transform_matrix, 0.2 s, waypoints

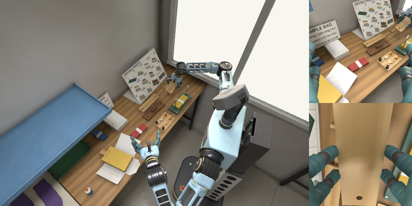R 475 -421 135, 25 -13 -96, -96 5 -26, 54, tips 19 -34 131, 19 36 131, -19 35 131, -19 -36 131. L 394 237 404, 58 -75 -32, -80 -61 -1, 112, tips 19 66 131, 19 -66 131, -19 -66 131, -19 66 131. Base. Camera 168 610 1231, 26 -56 -78, -91 -41 -1
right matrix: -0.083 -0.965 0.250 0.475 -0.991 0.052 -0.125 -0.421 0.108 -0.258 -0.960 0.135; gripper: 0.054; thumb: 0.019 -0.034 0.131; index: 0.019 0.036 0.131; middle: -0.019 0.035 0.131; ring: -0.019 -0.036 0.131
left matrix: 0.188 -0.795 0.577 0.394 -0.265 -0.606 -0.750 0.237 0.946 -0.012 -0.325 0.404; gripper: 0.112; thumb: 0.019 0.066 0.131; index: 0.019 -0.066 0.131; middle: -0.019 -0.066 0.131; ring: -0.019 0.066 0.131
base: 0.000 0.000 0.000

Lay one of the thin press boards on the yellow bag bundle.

right matrix: -0.207 -0.977 0.060 0.402 -0.978 0.205 -0.034 -0.356 0.021 -0.066 -0.998 0.179; gripper: 0.039; thumb: 0.019 -0.018 0.127; index: 0.019 0.012 0.127; middle: -0.019 0.012 0.126; ring: -0.019 -0.012 0.126
left matrix: 0.186 -0.800 0.571 0.394 -0.269 -0.600 -0.753 0.238 0.945 -0.014 -0.326 0.404
